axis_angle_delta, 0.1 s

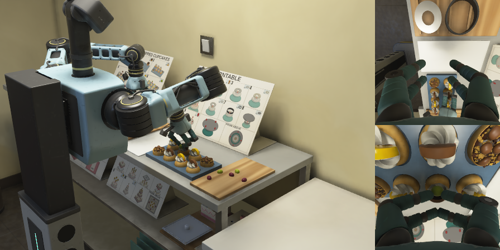R 479 36 44, 29 0 -96, -1 100 0, 10, tips 19 -13 108, 19 13 108, -19 6 108, -19 -5 109. L 412 254 165, 0 0 -100, 100 0 0, 43, tips 19 30 131, 19 -30 131, -19 -30 131, -19 29 131. Base. Camera -552 -1180 774, 60 70 -37, 76 -65 -1

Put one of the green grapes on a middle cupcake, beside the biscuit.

right position: 0.0 0.0 0.0; gripper: 1.1; thumb: 0.0 -0.1 0.0; index: 0.0 0.1 0.0; middle: 0.0 0.1 0.0; ring: 0.0 -0.1 0.0
left position: 0.0 0.0 0.0; rotation: 0.99 0.10 0.01 0.1; gripper: 4.3; thumb: 0.0 0.0 0.0; middle: 0.0 0.0 0.0; ring: 0.0 0.0 0.0
base: 0.0 0.0 0.0
